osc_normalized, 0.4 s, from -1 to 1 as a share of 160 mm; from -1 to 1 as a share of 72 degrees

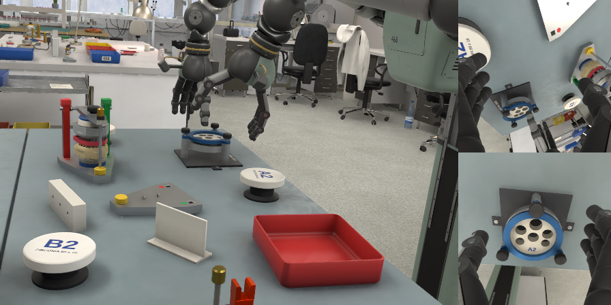R 644 -34 981, 1 0 -100, 34 -94 0, 119, tips 0 -68 145, 23 67 147, 0 69 147, -23 67 147. L 598 230 1034, 35 -22 -91, 93 1 36, 109, tips 0 64 145, 23 -63 146, 0 -63 146, -23 -63 146. Base. Camera 737 1217 1241, -15 -95 -27, -99 13 8

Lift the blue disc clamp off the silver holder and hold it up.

[-0.128, -0.015, -0.026, -0.002, -0.001, -0.373, -0.93, 0.000, -0.006, -0.003, 0.000, 0.000, 0.000, 0.000, 0.000, 0.000, 0.000, 0.004, -0.006, 0.000, 0.000, 0.000, 0.000, 0.000, 0.000, -0.73, 0.000, 0.000, 0.000, 0.000, 0.000, 0.000, 0.000, 0.000, 0.000, 0.000, 0.000, 0.000, 0.000, 0.000, 0.000]
